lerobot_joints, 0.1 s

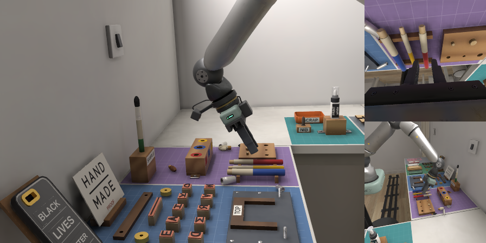R joints 16 46 -9 94 -5 67 -20, 454 -207 62, -47 1 -88, 0 -100 0, 26. Torso joints 518. Base. Camera 442 718 374, 20 -95 -25, -98 -19 -7
{"j1.pos": 15.6, "j2.pos": 45.7, "j3.pos": -8.7, "j4.pos": 94.1, "j5.pos": -4.5, "j6.pos": 66.7, "j7.pos": -20.3, "grip.pos": 23, "t1.pos": 517.8, "forward.pos": 0.0, "left.pos": 0.0, "turn_left.pos": 0.0}

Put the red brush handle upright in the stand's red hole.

{"j1.pos": 15.5, "j2.pos": 46.9, "j3.pos": -8.9, "j4.pos": 93.9, "j5.pos": -4.7, "j6.pos": 66.1, "j7.pos": -19.8, "grip.pos": 23, "t1.pos": 517.7, "forward.pos": 0.0, "left.pos": -0.1, "turn_left.pos": 0.0}
